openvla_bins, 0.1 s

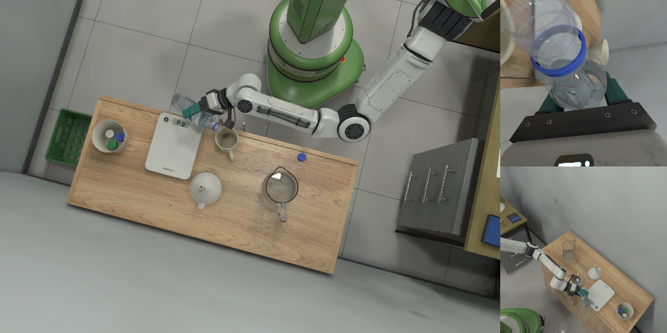R -194 -175 1213, -85 31 42, -45 0 -89, 65. Camera 1302, 0 -9 -100

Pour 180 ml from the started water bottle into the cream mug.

128 128 127 137 118 131 163
